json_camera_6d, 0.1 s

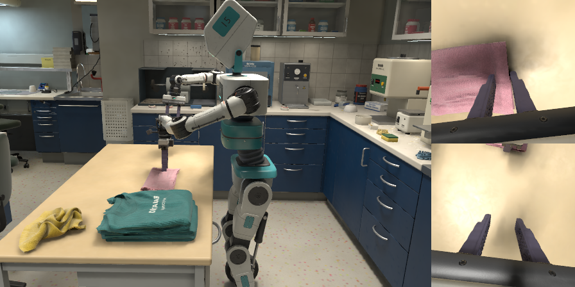R -257 -112 2073, -10 99 2, -99 -10 -1, 49. L -268 134 1876, -2 99 16, 1 -16 99, 29. Base. Camera 1442, 2 -96 -26
{"right": {"position": [-0.257, -0.112, 2.073], "rotation": [0.005, 0.020, -1.000, -0.994, -0.105, -0.007], "gripper": 0.049}, "left": {"position": [-0.268, 0.134, 1.876], "rotation": [-1.000, -0.022, 0.011, 0.015, -0.161, 0.987], "gripper": 0.029}, "base": [0.000, 0.000, 0.000]}

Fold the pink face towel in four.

{"right": {"position": [-0.257, -0.112, 2.074], "rotation": [0.005, 0.020, -1.000, -0.995, -0.104, -0.007], "gripper": 0.049}, "left": {"position": [-0.268, 0.136, 1.877], "rotation": [-1.000, -0.021, 0.012, 0.015, -0.163, 0.987], "gripper": 0.029}, "base": [0.000, 0.000, 0.000]}
